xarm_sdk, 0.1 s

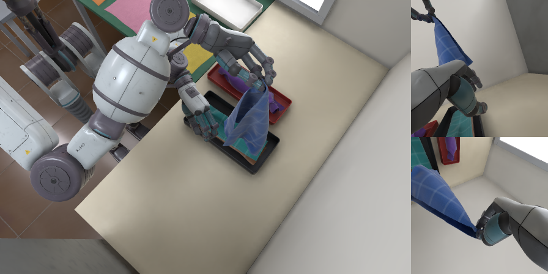R 669 177 476, 95 -26 -15, 18 90 -39, 0, tips 19 53 151, 29 67 154, 6 67 153. L 558 99 135, 58 -34 -74, -78 5 -63, 45, tips 21 -25 153, 30 -90 155, 6 -91 155. Base. Camera 784 -165 1047, -21 27 -94, 78 63 0
right.set_servo_cartesian([669.3, 177.1, 475.9, -111.1, 65.4, -124.6])
right.set_gripper_position(0)
right.move_thumb(19.4, 52.7, 150.9)
right.move_index(29.4, 66.7, 153.6)
right.move_middle(6.1, 67.1, 152.8)
left.set_servo_cartesian([557.7, 98.7, 135.2, -139.6, -13.8, -105.0])
left.set_gripper_position(320)
left.move_thumb(21.5, -25.4, 153.2)
left.move_index(29.9, -90.5, 154.7)
left.move_middle(5.6, -90.6, 154.5)
base.move(0.0, 0.0, 0.0)

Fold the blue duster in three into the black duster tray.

right.set_servo_cartesian([669.3, 177.1, 476.0, -111.1, 65.3, -124.5])
right.move_thumb(23.5, 64.5, 146.6)
right.move_index(29.4, 58.0, 150.6)
right.move_middle(6.0, 64.2, 151.5)
left.set_gripper_position(321)
left.move_thumb(21.4, -25.1, 153.2)
left.move_index(29.8, -90.3, 154.7)
left.move_middle(5.6, -90.7, 154.5)
base.move(0.0, 0.1, 0.0)
